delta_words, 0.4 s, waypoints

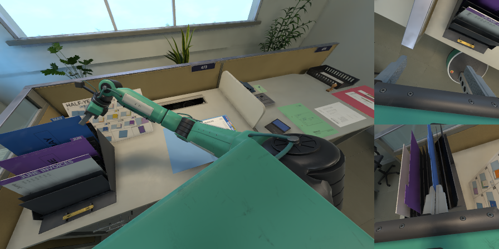R -468 425 370, -71 56 -43, -37 22 90, 0. L -682 286 -23, 0 100 0, 83 0 56, 110. Base. Head -34 50. Camera 719, 0 77 64, 100 0 0

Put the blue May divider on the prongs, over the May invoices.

R right 3 up 124 away 31 tipaway 0 open 1 L right 0 tipaway 0 B500500500
